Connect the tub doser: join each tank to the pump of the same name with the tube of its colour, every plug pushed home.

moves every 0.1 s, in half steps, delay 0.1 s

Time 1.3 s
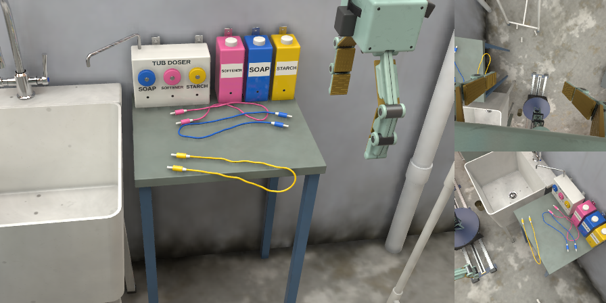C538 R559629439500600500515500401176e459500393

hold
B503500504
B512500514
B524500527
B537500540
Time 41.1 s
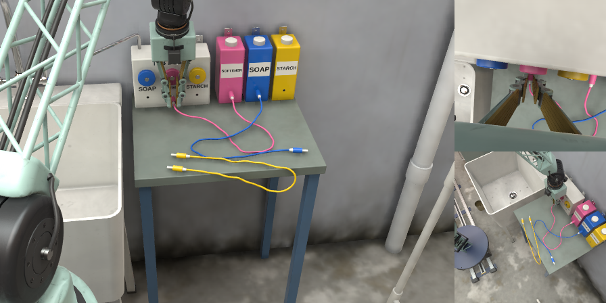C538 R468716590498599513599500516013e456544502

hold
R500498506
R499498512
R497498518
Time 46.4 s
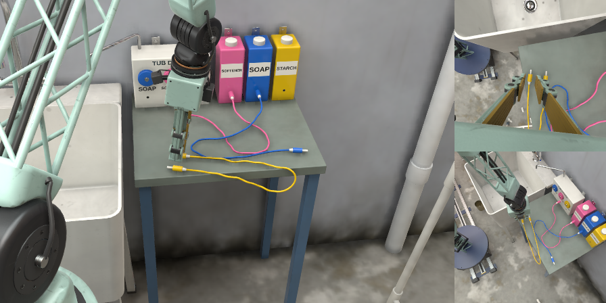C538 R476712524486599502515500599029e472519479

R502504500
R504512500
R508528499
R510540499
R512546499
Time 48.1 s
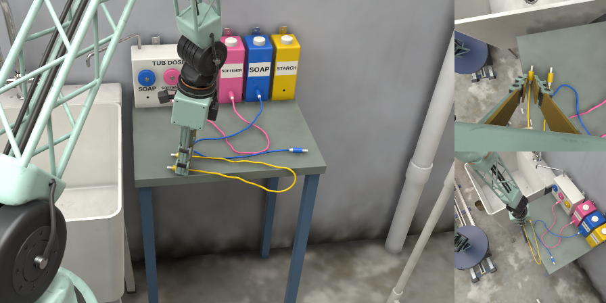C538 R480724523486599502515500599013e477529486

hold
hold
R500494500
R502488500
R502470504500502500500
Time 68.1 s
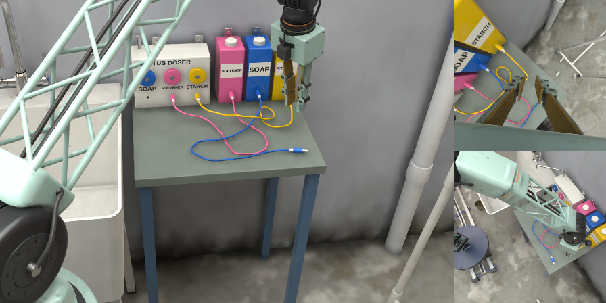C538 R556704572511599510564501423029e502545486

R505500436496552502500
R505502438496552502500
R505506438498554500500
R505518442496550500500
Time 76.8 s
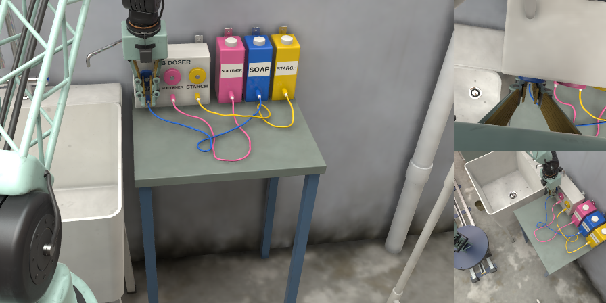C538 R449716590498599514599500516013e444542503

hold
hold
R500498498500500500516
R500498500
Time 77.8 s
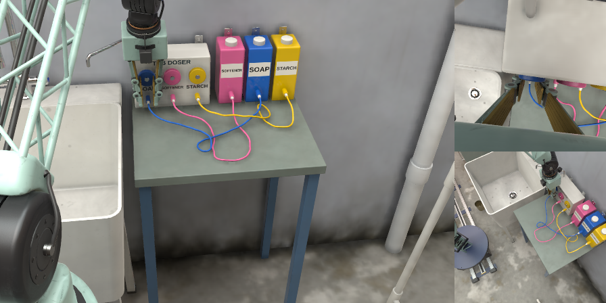C538 R449716590498599514599500516029e444542503

R503472488
R504454480
R505430464
R508418448498500500500
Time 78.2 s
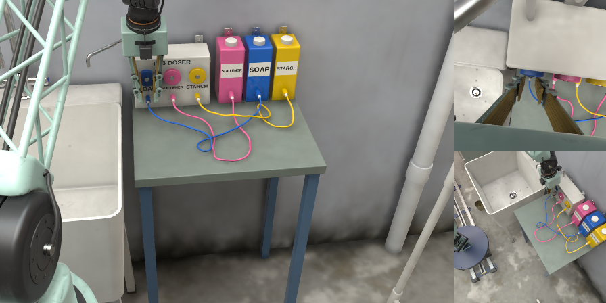C538 R449709587498599515599500516029e444533497

R511410433
R514414429
R513428437
R510442453
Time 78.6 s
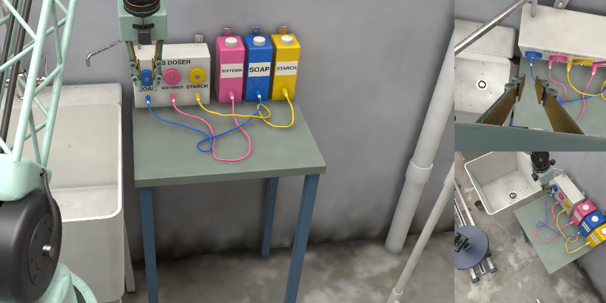C538 R451692575498599516599499516029e444519486

R504466472
R501484488
R500496498
R500500500
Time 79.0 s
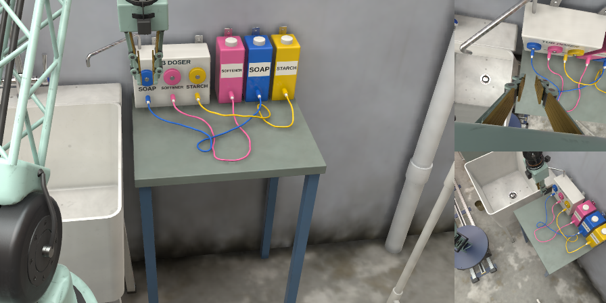C538 R453684568498599515599500516029e445511478

hold
hold
hold
hold
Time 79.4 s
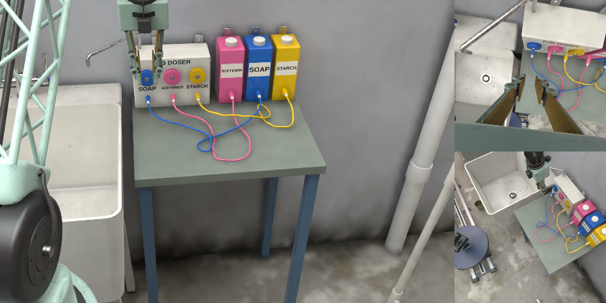C538 R453684568498599514599500516029e445512478

hold
hold
hold
hold
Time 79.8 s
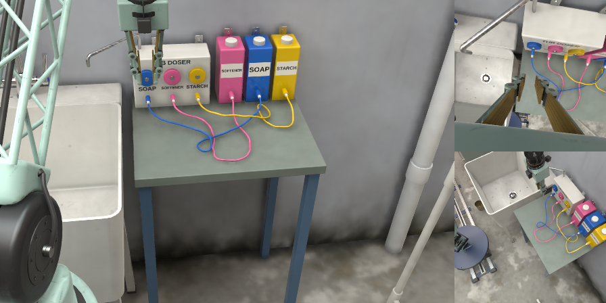C538 R453684568498599514599500516029e445512478

hold
hold
hold
hold
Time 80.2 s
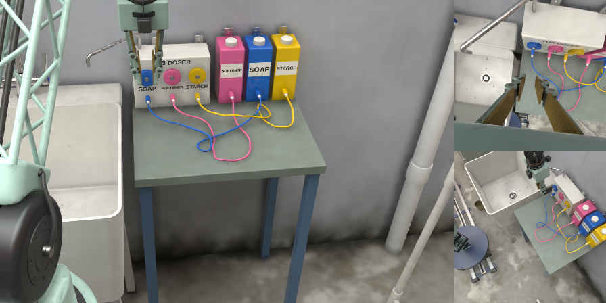C538 R453684568498599514599500516029e445512478

done
